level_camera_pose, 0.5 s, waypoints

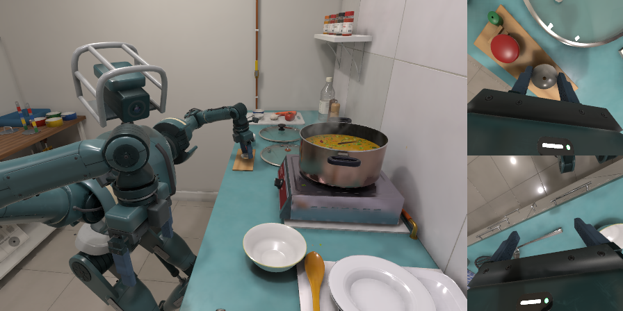R -164 365 385, 0 100 0, 32 0 95, 110. L 48 518 1157, 18 98 9, 44 0 -90, 50. Base. Camera 1411, -1 41 91, 100 3 0
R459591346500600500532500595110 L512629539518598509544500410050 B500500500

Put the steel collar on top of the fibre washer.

L537621546519598508539500408040
